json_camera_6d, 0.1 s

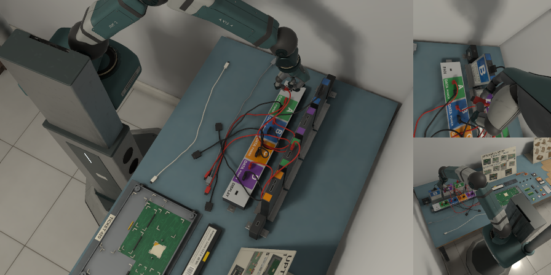R 236 -142 1425, -31 54 78, 94 4 34, 3, tips 18 34 106, 18 58 108, 6 45 63. Base. Camera 1431, -7 -44 -89
{"arm": {"position": [0.236, -0.142, 1.425], "rotation": [-0.154, -0.838, 0.524, 0.938, 0.044, 0.345], "gripper": 0.003, "thumb": [0.018, 0.034, 0.106], "index": [0.018, 0.058, 0.108], "middle": [0.006, 0.045, 0.063]}, "base": [0.000, 0.000, 0.000]}

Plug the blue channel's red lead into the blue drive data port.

{"arm": {"position": [0.268, -0.174, 1.453], "rotation": [-0.028, -0.871, 0.491, 0.975, 0.084, 0.204], "gripper": 0.000, "thumb": [0.019, 0.043, 0.102], "index": [0.021, 0.047, 0.102], "middle": [0.006, 0.045, 0.062]}, "base": [0.000, 0.000, 0.000]}
